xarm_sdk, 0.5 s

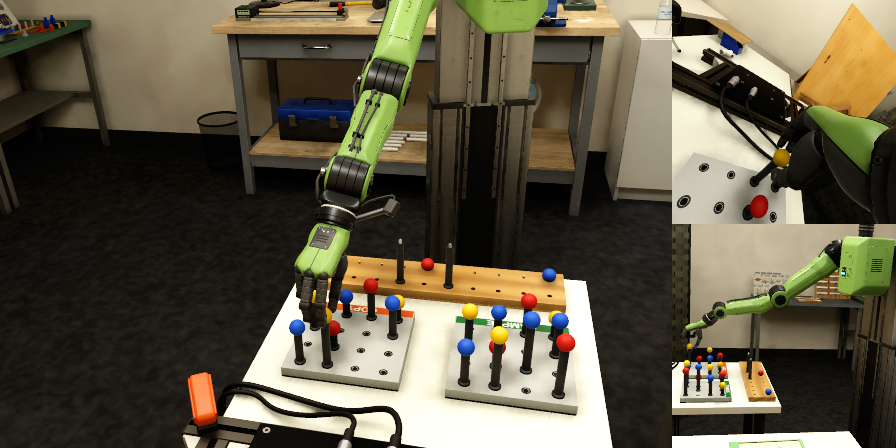R 697 -410 127, 14 -7 -99, 88 -45 16, 33, tips 15 23 124, 24 71 125, 6 71 125, -10 42 61. Camera 1559 -373 742, -88 -1 -47, 1 100 -5
arm.set_servo_cartesian([696.6, -410.1, 127.2, 170.9, -0.2, 62.7])
arm.set_gripper_position(295)
arm.move_thumb(15.2, 22.9, 123.7)
arm.move_index(24.0, 71.4, 125.3)
arm.move_middle(6.2, 71.2, 125.2)
arm.move_ring(-9.9, 42.0, 61.2)

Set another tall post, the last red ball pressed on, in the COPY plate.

arm.set_servo_cartesian([687.2, -403.1, 152.4, 170.9, -0.2, 62.2])
arm.set_gripper_position(289)
arm.move_thumb(15.2, 23.3, 124.7)
arm.move_index(24.0, 71.3, 125.3)
arm.move_middle(6.3, 71.0, 125.3)
arm.move_ring(-9.9, 40.7, 66.2)
